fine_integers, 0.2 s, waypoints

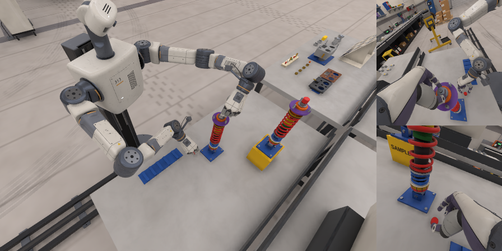R 517 34 56, 12 32 -94, 94 -34 1, 21, tips 15 22 124, 15 72 125, 6 43 74, -10 40 66, -21 39 60. L 612 101 370, -26 -2 -96, -7 100 0, 8, tips 15 -30 124, 15 -64 125, 6 -44 64, -10 -41 57, -22 -41 52. Base. Camera 721 -456 987, -28 54 -80, 87 49 3
51725,3431,5603,-23876,-16707,-4277,2099,1511,2164,12444,1538,7203,12509,617,4324,7449,-1005,3983,6636,-2146,3905,5968,61189,10105,37026,999,-28727,161,820,1498,-3045,12428,1520,-6360,12472,636,-4372,6435,-952,-4060,5740,-2154,-4074,5190,0,0,0

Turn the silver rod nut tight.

51695,3429,5624,-23871,-16704,-4282,2142,1523,2073,12444,1521,7209,12505,614,4326,7461,-1011,3986,6665,-2151,3903,5912,61124,10073,37023,133,-28810,-37,1158,1498,-2745,12428,1520,-6760,12472,633,-4377,6602,-952,-4059,5842,-2143,-4059,5322,1,-5,-3
